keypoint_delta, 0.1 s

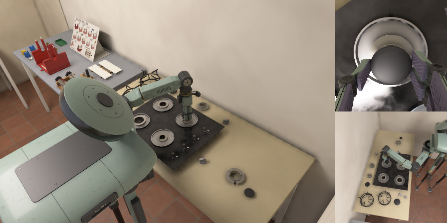R 27 1047 1149, 0 100 0, 24 0 -97, 58. Base. Camera 1972, -5 66 75, 100 8 0

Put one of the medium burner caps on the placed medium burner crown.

R500502500502500490498500509 B500500500
